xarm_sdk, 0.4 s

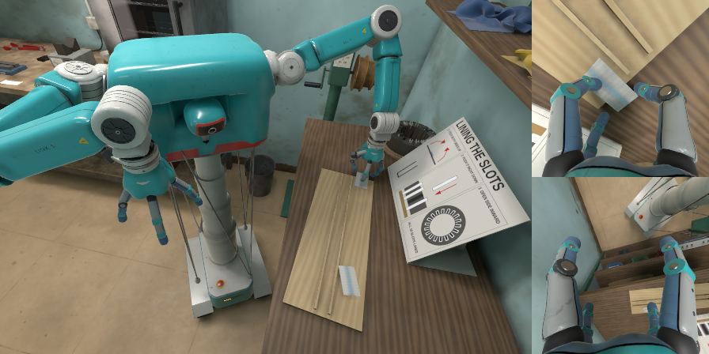R 401 -124 1185, 0 0 -100, 0 100 0, 126, tips 0 -73 123, 72 0 123, 0 72 123, -72 0 123. L 214 556 935, 3 -3 -100, -62 -79 1, 53, tips 0 33 123, 41 0 123, 0 -33 123, -99 0 106. Base. Camera 767 -35 1605, -66 24 -71, 31 95 3
right.set_servo_cartesian([401.1, -124.1, 1184.7, -179.9, -0.2, -180.0])
right.set_gripper_position(850)
right.move_thumb(0.0, -72.6, 123.2)
right.move_index(72.4, 0.0, 123.3)
right.move_middle(0.0, 72.4, 123.3)
right.move_ring(-72.4, 0.0, 123.3)
left.set_servo_cartesian([214.2, 556.4, 934.9, 179.6, -2.4, -38.2])
left.set_gripper_position(357)
left.move_thumb(0.0, 33.4, 123.0)
left.move_index(41.4, 0.0, 122.9)
left.move_middle(0.0, -33.0, 123.3)
left.move_ring(-98.7, 0.0, 106.1)
base.move(0.0, 0.0, 0.0)

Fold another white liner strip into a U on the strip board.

right.set_servo_cartesian([401.4, -124.1, 1184.5, -179.9, -0.2, -180.0])
right.move_thumb(0.0, -72.5, 123.2)
right.move_index(72.3, 0.0, 123.3)
right.move_middle(0.0, 72.3, 123.3)
right.move_ring(-72.3, 0.0, 123.3)
left.set_servo_cartesian([209.9, 561.7, 915.3, 179.5, -9.8, -38.6])
left.set_gripper_position(355)
left.move_thumb(0.0, 33.5, 122.9)
left.move_index(41.5, 0.0, 122.9)
left.move_middle(0.0, -32.5, 123.0)
left.move_ring(-98.7, 0.0, 106.0)
base.move(0.0, 0.1, 0.0)
